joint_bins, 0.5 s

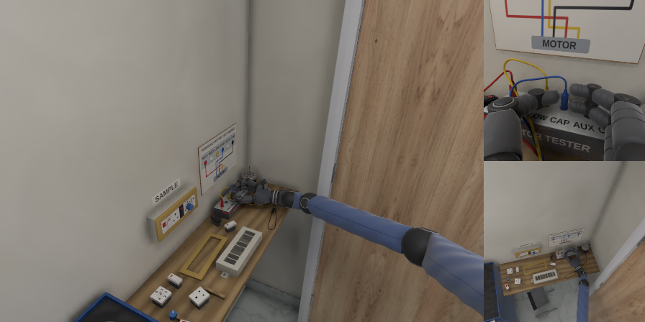R joints 58 30 -65 61 -9 28 146, 1133 -70 920, 58 82 -1, 81 -58 3, 14, tips 0 -19 159, 15 17 160, -15 18 160. Torso joints 671. Base. Camera 55 254 1663, 84 -28 -47, -32 -95 1

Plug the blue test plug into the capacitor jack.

128 128 128 128 128 128 128 39 128 129 126 128 127 128 128 128 128 128 128 128 128
